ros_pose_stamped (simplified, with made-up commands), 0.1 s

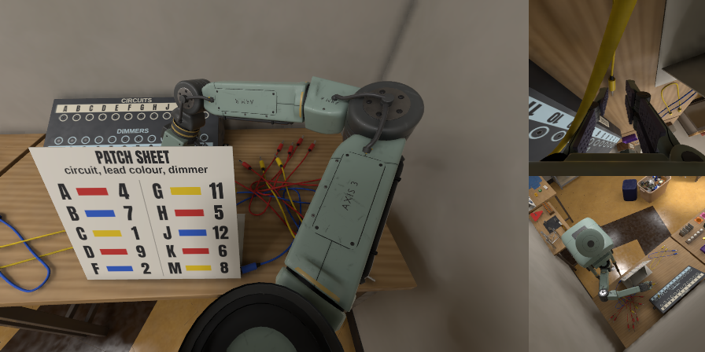R 658 253 894, -5 50 -86, -93 29 22, 28. Base. Head -2 47. Camera 236 -3 1312, 68 -2 -73, -4 -100 0
pose: {position: {x: 0.6582, y: 0.2531, z: 0.8938}, orientation: {x: -0.552, y: 0.793, z: 0.228, w: 0.125}}
gripper: {position: 0.0278}
base: {forward: 0.0000, left: 0.0000, turn_left: 0.000}
head: {pan: -0.035, tilt: 0.820}

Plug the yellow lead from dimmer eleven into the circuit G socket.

pose: {position: {x: 0.6615, y: 0.2620, z: 0.8808}, orientation: {x: -0.526, y: 0.787, z: 0.284, w: 0.156}}
